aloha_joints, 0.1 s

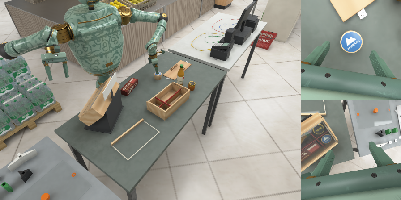R joints 96 83 -68 130 -145 122 -16, 391 -404 415, 46 -21 -86, 21 -92 34, 80. L joints 63 72 -98 130 75 -91 -27, 301 335 94, 11 17 -98, 85 -52 0, 92. Torso joints 458. Base. Camera 1355 -554 1020, -58 45 -68, 63 78 -2
[1.096, 1.252, -1.705, 2.266, 1.310, -1.582, -0.471, 0.83, 1.680, 1.452, -1.192, 2.272, -2.525, 2.134, -0.286, 0.72, 0.458, 0.000, 0.000, 0.000]

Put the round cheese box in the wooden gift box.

[1.096, 1.251, -1.703, 2.262, 1.312, -1.579, -0.476, 0.83, 1.680, 1.452, -1.192, 2.272, -2.525, 2.133, -0.286, 0.72, 0.458, 0.000, 0.000, 0.000]
